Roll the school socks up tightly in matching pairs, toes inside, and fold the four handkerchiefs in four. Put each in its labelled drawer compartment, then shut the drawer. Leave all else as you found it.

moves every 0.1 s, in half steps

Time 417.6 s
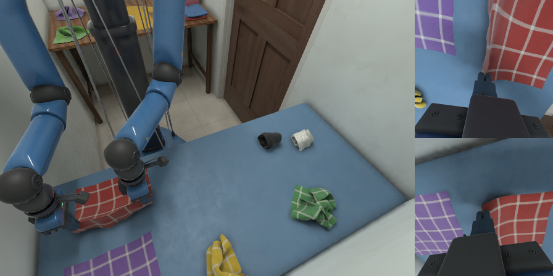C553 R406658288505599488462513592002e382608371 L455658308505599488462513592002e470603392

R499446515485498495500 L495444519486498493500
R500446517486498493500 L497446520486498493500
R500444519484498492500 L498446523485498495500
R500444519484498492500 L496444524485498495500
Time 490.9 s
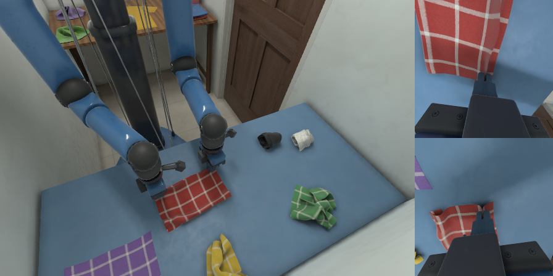C553 R463666315502600496452504588002e402604370 L508666340502600496452505588002e481610418

R504444489489500494500 L505444485491500495500
R504444484489502494500 L507444479491502495500
R507446481488504493500 L509446476489504494500
R506446477487504495500 L510448472488504493500
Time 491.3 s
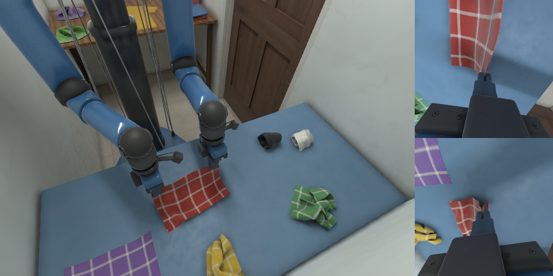C553 R464654312506599488454514588002e400605371 L509654336506599488454513588002e481610417

R506446477489502496500 L508446471489502494500
R506448477489502494500 L508446471489502494500
R505448474489504494500 L509448469489504494500
R504446476489504494500 L507448469489504496500
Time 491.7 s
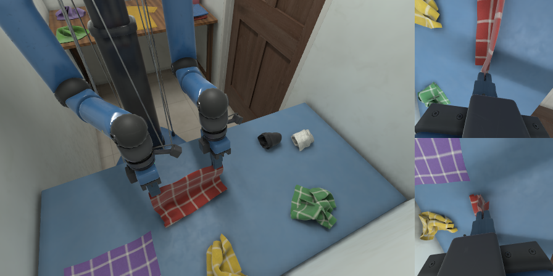C553 R465642307510597479457523587002e401604370 L511642329510597480457523587002e482609414

R504448476491504497500 L506448470491504497500
R504448476492504497500 L508448471493504495500
R504448476492504497500 L508448471493504495500
R504452478492504497500 L506452470492504497500
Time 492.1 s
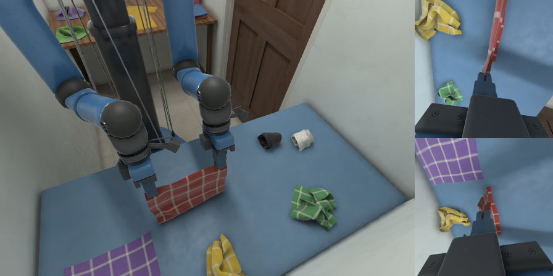C553 R466630301512595472460530587002e404603367 L513630323512596473460529587002e484608407

R504460482495504496500 L505458474494504498500
R503468486495504496500 L505468481494502498500
R501478490496502499500 L503478486496502499500
R500488494 L503488492
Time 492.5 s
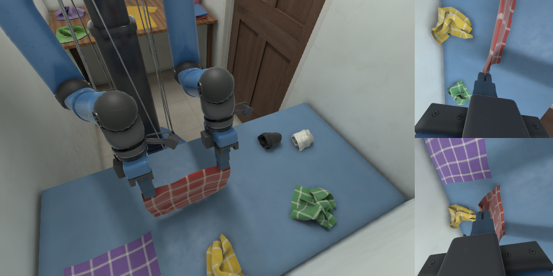C553 R467623298513594469463534586002e406601365 L514623318513594469462533587002e486607402

L501496498
R500498500 L500500500498500499500
hold
hold
